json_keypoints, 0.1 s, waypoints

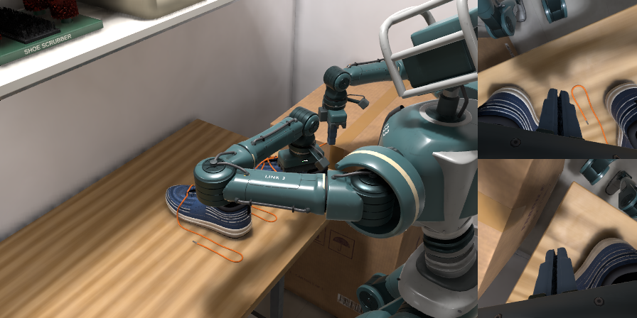R 401 -158 127, 0 -1 -100, -77 63 -1, 3. L 323 98 128, 1 1 -100, 46 89 1, 3. Base. Camera -278 889 919, 59 -56 -57, -70 -71 -3
{"right": {"points": [401.1, -157.2, 246.8, 409.8, -165.5, 126.9, 392.1, -151.0, 126.8]}, "left": {"points": [321.3, 96.9, 247.8, 328.3, 107.9, 128.0, 317.7, 87.6, 127.7]}, "base": [0.0, 0.0, 0.000]}

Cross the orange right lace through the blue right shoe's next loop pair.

{"right": {"points": [381.4, -178.4, 236.8, 387.0, -186.7, 116.8, 372.7, -172.5, 116.9]}, "left": {"points": [287.4, 103.9, 237.8, 291.6, 114.0, 117.9, 283.6, 95.3, 117.8]}, "base": [1.0, 0.4, 0.000]}
